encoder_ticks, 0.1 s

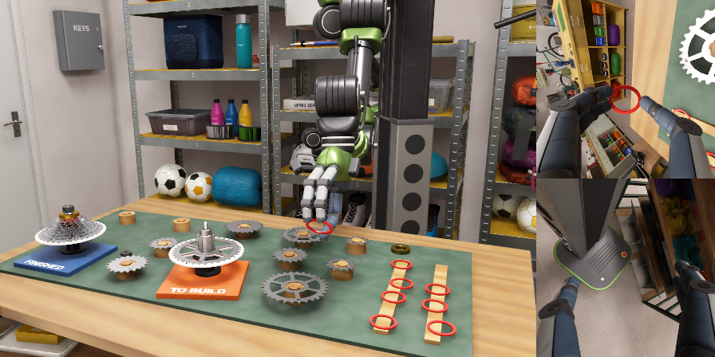R joints 2 -48 121 0 -99 -62, 91 -142 844, -4 56 -82, 63 65 42, 126, tips 0 -75 146, 12 74 147, -12 74 147. L joints 71 23 98 -3 -110 -14, 296 807 1088, 35 69 -63, -39 -51 -77, 37, tips 0 27 145, 12 -26 146, -12 -26 146. Torso joints 728. Base. Camera 427 1541 1352, -6 -97 -24, -100 7 -2
2074,1504,3430,2045,916,1343,126,0,-75,146,12,74,147,-12,74,147,2850,2312,3163,2012,800,1892,37,0,27,145,12,-26,146,-12,-26,146,728,0,0,2048

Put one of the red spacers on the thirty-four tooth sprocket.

2075,1504,3430,2045,916,1342,126,0,-75,146,12,74,147,-12,74,147,2811,2331,3133,2100,805,2127,22,0,23,144,12,-23,146,-12,-22,146,728,0,0,2048
